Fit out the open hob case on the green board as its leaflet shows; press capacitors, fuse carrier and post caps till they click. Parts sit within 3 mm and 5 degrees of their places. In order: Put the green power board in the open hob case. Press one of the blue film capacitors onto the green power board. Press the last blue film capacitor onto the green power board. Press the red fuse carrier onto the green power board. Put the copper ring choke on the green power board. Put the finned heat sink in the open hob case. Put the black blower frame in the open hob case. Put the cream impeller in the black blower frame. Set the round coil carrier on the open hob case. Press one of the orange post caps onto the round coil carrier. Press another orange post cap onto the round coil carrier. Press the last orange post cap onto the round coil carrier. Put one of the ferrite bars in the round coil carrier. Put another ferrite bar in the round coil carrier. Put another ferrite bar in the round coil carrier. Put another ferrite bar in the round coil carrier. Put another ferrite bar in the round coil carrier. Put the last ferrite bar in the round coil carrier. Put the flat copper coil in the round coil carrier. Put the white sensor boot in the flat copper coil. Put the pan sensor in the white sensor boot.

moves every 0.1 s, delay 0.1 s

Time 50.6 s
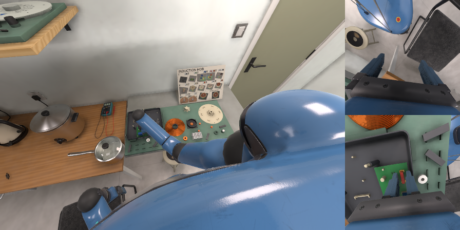C555 R461696347512599502519500402022e515645295 L426693248500600500422500438094e477643188

R502487499
R511479498501499501500
R522476497501497501522
R537482495502496502500
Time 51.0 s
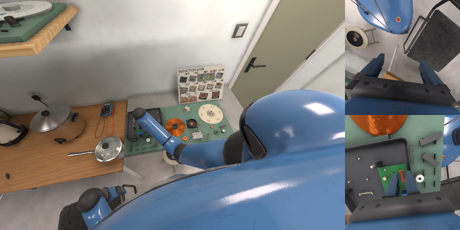C555 R465688346511599504521501402022e518647293 L426693248500600500422500438094e477643188

R549492494502495502500
R555499493502494501500
R556502492502494500500
R555503492501494499500
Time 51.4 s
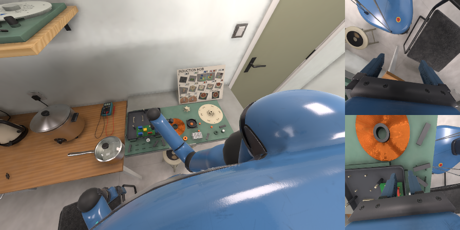C555 R488686343508599508529505405044e534653282 L426693248500600500422500438094e477643188

R554503492500494498500
R555503492499494498500
R555503492498494498500
R550503492498495497500
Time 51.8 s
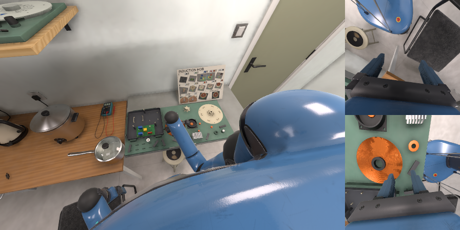C555 R509687341509599508537504407044e543654273 L426693248500600500422500438094e477643188

R543502493498496498500
R531502496498497498500
R518503498
R508502499499499499500
